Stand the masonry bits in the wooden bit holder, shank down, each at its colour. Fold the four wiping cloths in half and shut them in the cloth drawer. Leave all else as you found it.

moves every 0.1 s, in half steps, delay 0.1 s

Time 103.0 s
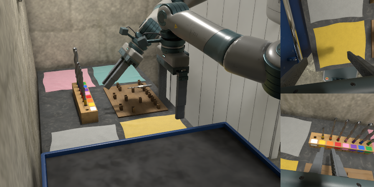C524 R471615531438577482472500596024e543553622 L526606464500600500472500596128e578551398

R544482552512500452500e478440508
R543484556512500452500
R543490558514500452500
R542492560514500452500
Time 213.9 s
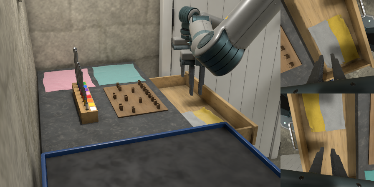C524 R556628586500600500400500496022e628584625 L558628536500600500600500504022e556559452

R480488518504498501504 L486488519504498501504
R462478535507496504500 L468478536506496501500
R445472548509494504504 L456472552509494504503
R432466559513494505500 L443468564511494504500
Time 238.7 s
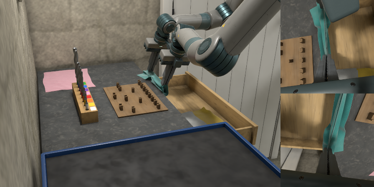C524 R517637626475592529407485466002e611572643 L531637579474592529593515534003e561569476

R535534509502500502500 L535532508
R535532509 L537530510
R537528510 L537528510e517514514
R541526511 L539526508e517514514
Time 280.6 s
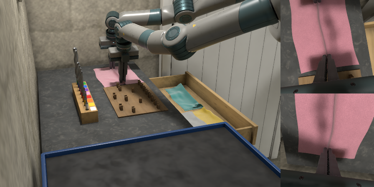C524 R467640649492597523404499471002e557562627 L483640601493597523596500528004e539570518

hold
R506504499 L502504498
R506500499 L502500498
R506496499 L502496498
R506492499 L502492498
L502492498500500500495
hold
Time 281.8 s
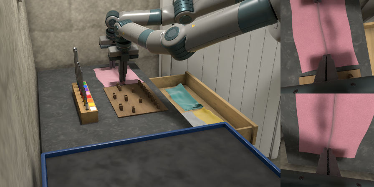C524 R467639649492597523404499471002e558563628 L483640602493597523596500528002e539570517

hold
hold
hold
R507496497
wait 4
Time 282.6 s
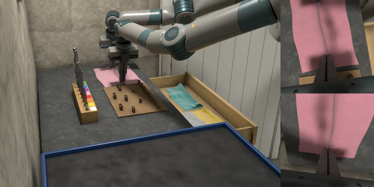C524 R468639649492597523404499471002e558564628 L483640602493597523596500528002e539570517

R505494497 L503494497
R505484497e491476486 L503486497e502482509
R505470497e491460486 L502470498e502468509
R505452497e491442486 L502454498e502450511
R507438497e492434490 L504438499e500438508
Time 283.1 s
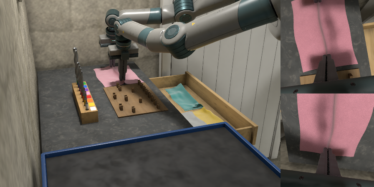C524 R467637649493597523404499471002e558562628 L483637602493597523596500528002e539569517

R505424497e493430494 L503426497e499432506
R507424497e493428494 L503424497e497430505
R505428497e491428492 L503430497e498432508
R507432497e492428490 L503434497e500434508
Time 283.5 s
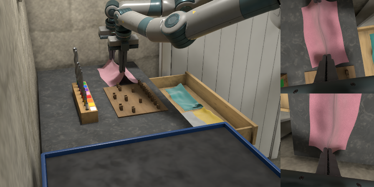C524 R468626649492597523404499471002e558553629 L483626602493597523596500528002e539559517

R505436497e490428488 L503438497e500434508
R505436497e490428488 L502436498e500434508
R505436497e490428488 L503436497e500434510
R505434497e490428490 L503434497e500434510
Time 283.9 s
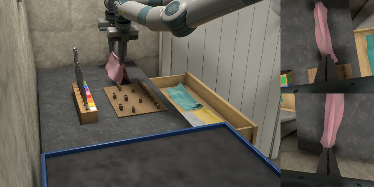C524 R468615649493597523404499471002e558541629 L483615602493597523596500528002e538547517

R505434497e492428490 L503436497e500434510
R507438497e490428488 L502438498e502434511
R505446497e489426483 L502448498e503436513
R505460497e487438483 L502460498e503448513
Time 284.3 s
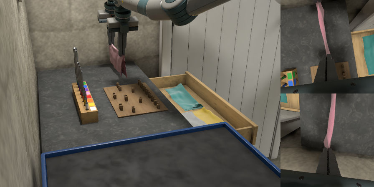C524 R468607649493597523404499471002e558534629 L483607602493597523596500528002e538540517

R505474497 L503476497
hold
hold
hold
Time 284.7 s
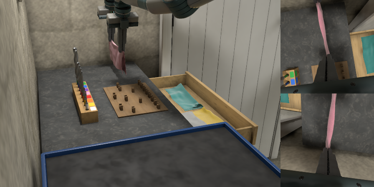C524 R468603649492597523404499471002e558527629 L483604602493597523596500528002e539534517

hold
L503496497
hold
hold
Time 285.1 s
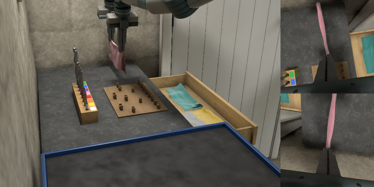C524 R467603649492597523404499471002e558527629 L483603602493597523596500528002e539534517

hold
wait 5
R507496497 L505496497
R513496495 L511496494
R524496493 L522498492
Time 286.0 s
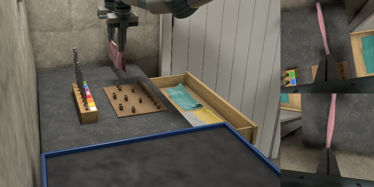C524 R468603649492597523404499471002e558528629 L483603602493597523596500528002e539534517

R541498490 L537498488500500502500
R556498485500498502500 L552498485500498502500
R572500481499498504500 L568498480499498504500
R583498477 L579498476499498504500
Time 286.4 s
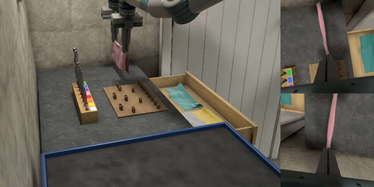C524 R473603648492597523404499471002e564534634 L488603600492597523596501529002e539538513

R589500474497500503500 L585500473499498504500
R592500473497500503500 L588502470499498504500
R592502471497498503500 L589504468499500504500
R590504470497498503500 L587504467499500506500
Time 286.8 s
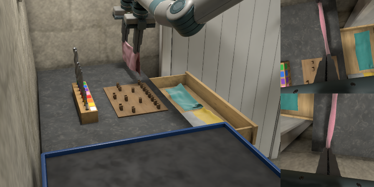C524 R487604644489597522405496470002e577546644 L501604596489597522595504530002e542546504

R589506468497498505500 L585506465497498505500
R586508463497498505500 L584506463496498507500
R584510461496498507500 L583510458496498507500
R581512456496498507500 L581514456496498507500
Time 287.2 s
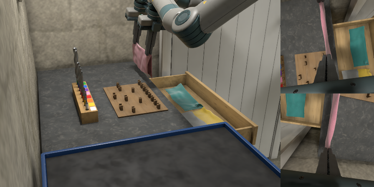C524 R500605639485597521405492469002e589555650 L515605591485597521595508531002e545553496

R577522455496498509500e572548507 L575524457496498509500
R570534458497498512500 L570536458496496511500
R561550462497496512500 L559550463496496511500e529534467
R550562468496496511500 L550564468497496512500
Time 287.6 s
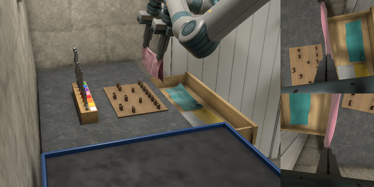C524 R512609633479596519406486468002e601562652 L526609585479596519594514532002e550559490

R538574475496496511500 L538574477497496512500
R528582482495498513500 L528582482496498511500
R521586486497498514500 L519586488496498511500
R514586491497498514500 L512584490497498512500
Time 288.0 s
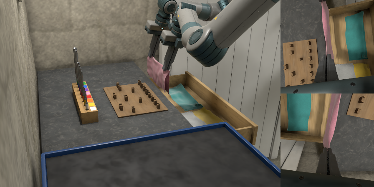C524 R518621629473595516408479467002e612568652 L532621581473595516592521533002e555565486

R509572494498496510500 L509570494498498510500
R505556495498498508500 L505554495498498508500
R505544497499498506500 L505544497499498506500
R504540499 L504540499
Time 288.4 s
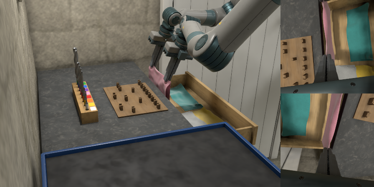C524 R519632629468594515409474466002e619572651 L533632581468594514590526534002e560569486

R508540500 L508542500
R510540500 L510540500500500502500
R514538501500500502500 L516538503
R518534502 L520534504
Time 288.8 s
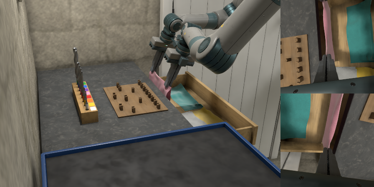C524 R521640629467593514410473466002e622573650 L534640581467593514590527534002e564572487

R527530506e527510498 L525532505
R533526507 L531526507
R537520508 L535522508
R539516508 L539516508502500500500
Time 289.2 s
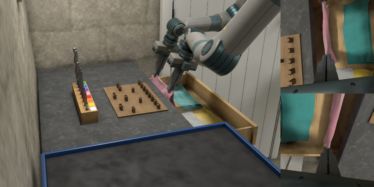C524 R525645630466593514410473466002e627575650 L539645582467593514590527534002e567574488

R539514510500500498500 L541514509e514508509
R540516513 L541516511
R539518510 L539518510500500498500
R537520510500500498500 L539520510
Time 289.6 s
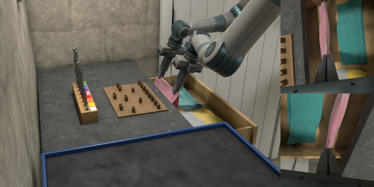C524 R530647632467593514410473466002e631575652 L544647584467593514590527534002e569575489

R537520508 L537522508500502498500
R537522510 L537522508
R537522508502500498500 L535524508502500498500
R537524508 L535524508502500498500
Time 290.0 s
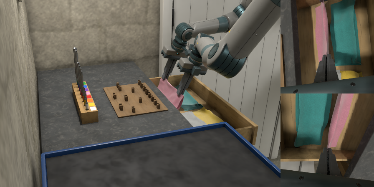C524 R536651634468594514410474466002e636574653 L550651585468594515590526534002e572577491

R535524508500502498500 L535524508
R535524509500502498500 L535526509500502498500
R535526509 L535526509
R535526509500500498500 L533526507500500498500
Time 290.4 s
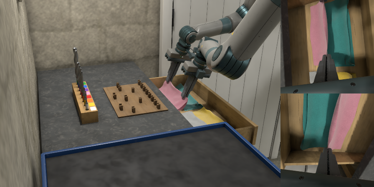C524 R541655635469594515409475466002e640575654 L555655587469594515591525534002e576579493

R531524507500500498500 L533524507500500498500
R529522506 L531522507
R524518503 L523516505
R518512502 L518512504
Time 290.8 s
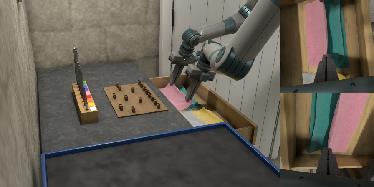C524 R546659637470594515409476467002e643575655 L560659589470594515591524534002e580580494

L510506500500500498500
hold
hold
hold
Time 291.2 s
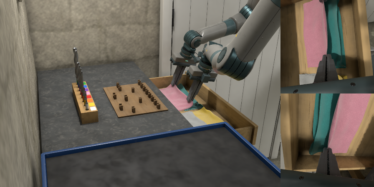C524 R548660637470594515409476467002e645575655 L562661589470594515591523534002e581581495

hold
hold
R500498500
R498498500
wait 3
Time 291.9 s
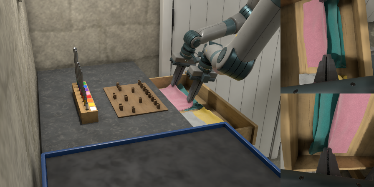C524 R547661637470594515409476467002e645575655 L562661589471594515591523534002e581581495

R500498498
hold
R500498498502500500524 L500498498500500500524
hold
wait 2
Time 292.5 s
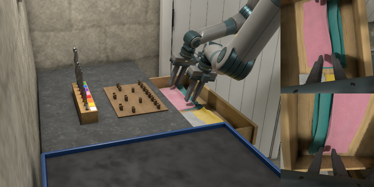C524 R547661637470594516409477466026e644575655 L562661589471594515591523534026e581581495

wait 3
R503484497 L501484496
R504468493500500500497 L502466492
R509442486498500498500 L501440484500502498500
R516422475e505492513 L502418474499504496500e465488470
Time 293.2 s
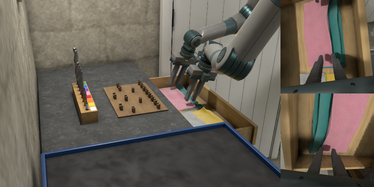C524 R547659637470594516409477466026e645574655 L562659589471594515591523534026e581581495

R528410463497502493500e508492512 L499402459497504495500e455482460
R541412450496502491500 L495398446495506493503
R560424439494502489500 L494402431493508492500
R574442432493502486486 L490408420492508490500
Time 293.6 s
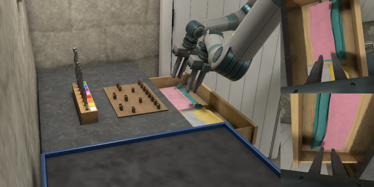C524 R551646632472595515408478467023e646573658 L561645584473595515593521531026e575579489

R587458429493502484500 L491420408490510490500
R595470428491502484500 L487430399490510490500
R601480431491502484500 L485444388490508490500
R602486434491502484500e543510482 L482454384492508490500
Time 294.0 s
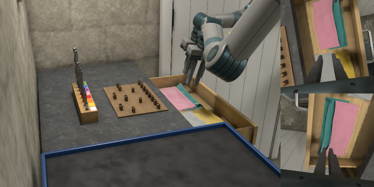C524 R565638620481598510406485469008e652573657 L559631569480597512595517525029e567574474

R604492434493502484500 L480462381492506490500
R606496435493500486503 L478466381492508490500
R606498435493500486503 L479470379492506490500e473458396
R607502437493500486489 L479474379492506490500
